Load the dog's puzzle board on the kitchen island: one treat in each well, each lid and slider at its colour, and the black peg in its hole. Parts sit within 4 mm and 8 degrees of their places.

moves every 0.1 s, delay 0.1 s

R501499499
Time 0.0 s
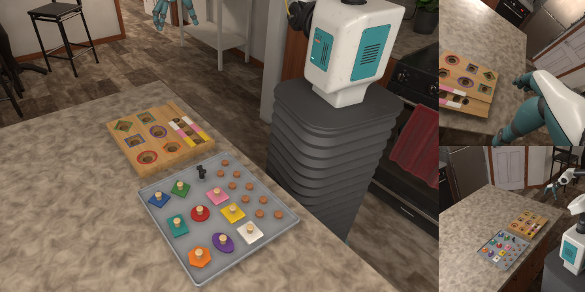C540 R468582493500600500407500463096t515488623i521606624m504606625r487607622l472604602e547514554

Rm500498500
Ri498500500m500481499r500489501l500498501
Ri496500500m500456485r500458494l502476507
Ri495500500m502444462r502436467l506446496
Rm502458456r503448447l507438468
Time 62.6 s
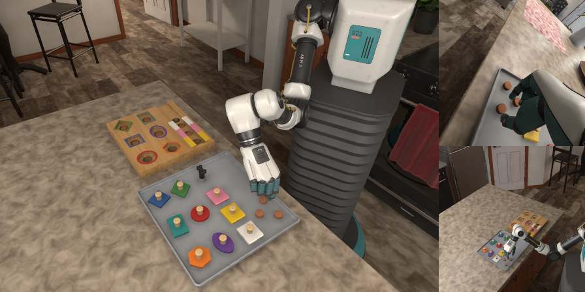C540 R530655384500600500545500411018t515524624i515570626m506544574r490541566l479539560e561642458

hold
R502504500
R502509500
R501513500
R501512500
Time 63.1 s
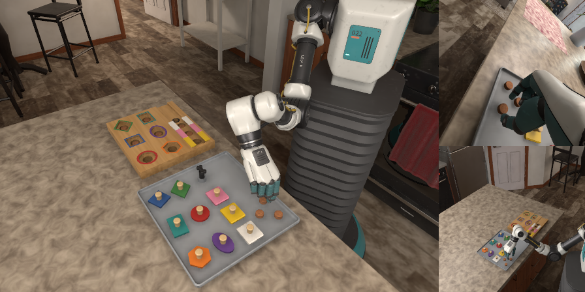C540 R531658383500600500545500411018t515524624i515570626m506544574r490541566l479539560e561643459

R501510500
R502506500
R501502500
hold
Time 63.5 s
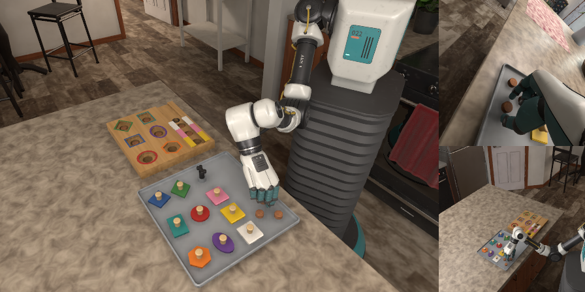C540 R530661383500600500545500411018t515524624i515570626m506544574r490541566l479539560e562644460

hold
hold
Rt500505500i500493500
hold
Rt500505500i500493500
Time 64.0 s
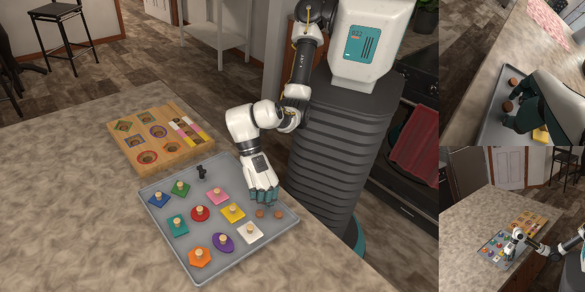C540 R530661383500600500545500411013t515527624i515566626m506544574r490541566l479539560e562644460

Rt500504500i501493500
Rt500504500i501493500
Rt500501500i501496499
Rt500505498i501494497m500500499r500500499l500501499
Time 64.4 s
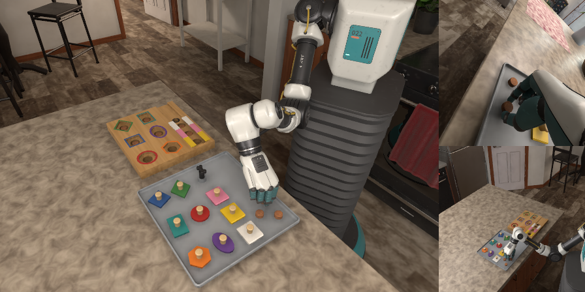C540 R530661383500600500545500411009t515529625i516561627m506544574r490541566l479539560e562644460

Rt501510497i502490496m500500497r500500497l501500497
Rt501513496i501489496
Rm500500497r500500497l501501497
R502495501m500500497r500500497l501501497
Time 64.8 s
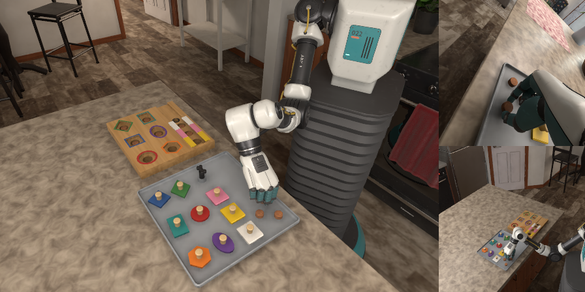C540 R530661383500600500545500411008t515530624i516560625m506544571r490540563l479539557e562644460

R502489501m500500497r500500497
R498481502t501511497m500500497r500500497l500500498
R491474505500501501500
R478472511500503501500m500500497r500500497l500500498
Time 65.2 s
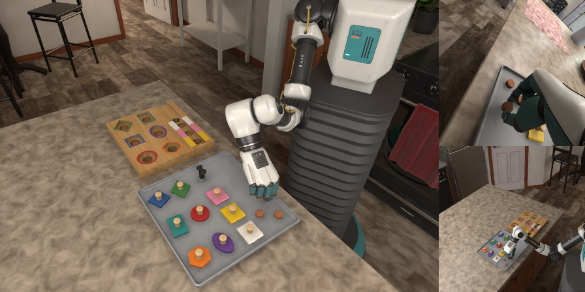C540 R529656384500600500545500411008t515530624i516560625m507544568r490540560l479540554e560643459

R465475517500506500500
R454482522500507500500
R450488524500508500500m500500497r500501498l500501499
R449492524500508500500
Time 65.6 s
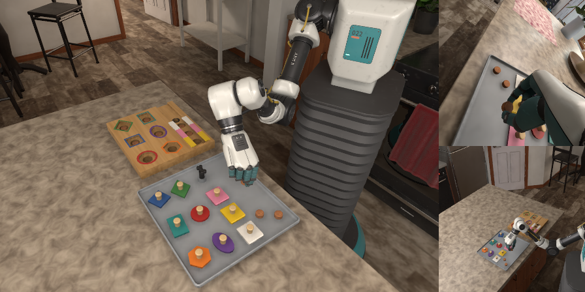C540 R512648392500600500537500407008t515530624i516560625m507544565r490540558l479540552e545641464

R450495524500508500500
R451497524500507500500m500501499r499501499l500501499
R451498524499507500500
R450498524499508500500
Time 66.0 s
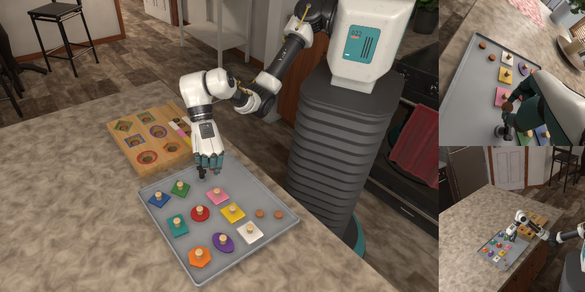C540 R492647401500600500527500404008t515530624i516560625m507545563r490542556l478542551e529638474

R450499524500508501500r500502499
R450499524500508501500
R450498524500507501500
R450499524500508500500
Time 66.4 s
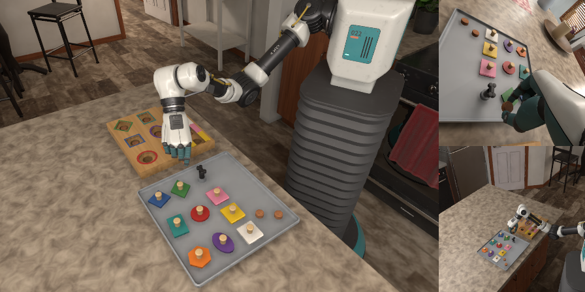C540 R472648410500600500517500401008t515530624i516560625m507545563r490543556l478542551e518632482

R450500525500508500500
R452503523500507501500
R456505521500506501500
R465508517500506501500
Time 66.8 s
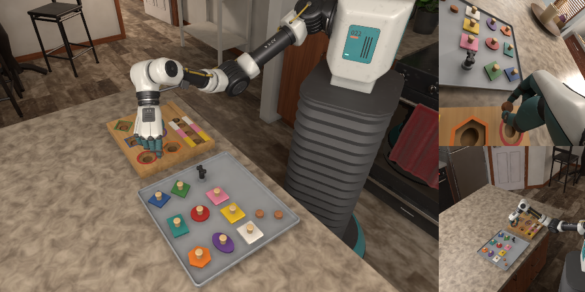C540 R452649418500600500507500400008t515530624i516560625m507545563r490543556l478542551e511623485

R477511513
R488512507500502501500
R496509503
R500504501
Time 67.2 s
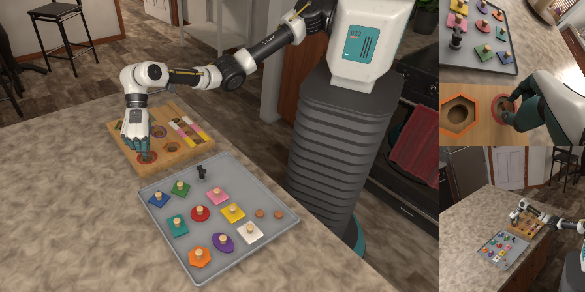C540 R445655422500600500504500400008t515530624i516560625m507545563r490543556l478542551e509620486

R502501500
hold
hold
Rt502512497
Rt501509498i501492498
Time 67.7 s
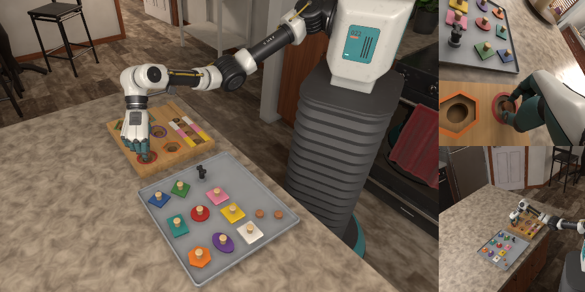C540 R445655422500600500504500400008t515530624i516560625m507545563r490543556l478542551e509621486

R502499500t500503499i500497499
R502500499t500499500i500501500
Rt500496500i500503500
R502497500t500495500i500505500
